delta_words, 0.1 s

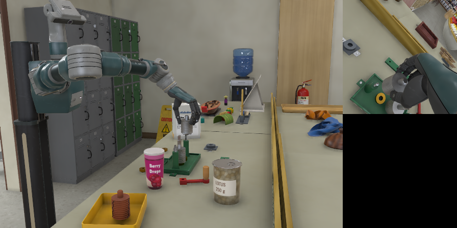R 53 253 1227, 1 100 -1, 100 -1 -9, 37, tips 15 21 124, 22 74 126, 3 73 126, -12 65 122, -28 66 109. Camera 414, 0 18 98, 100 2 0

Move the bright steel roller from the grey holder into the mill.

R left 14 down 21 near 21 tipaway 0 close 15t503533489i498477494m501485495r500500500l500500500
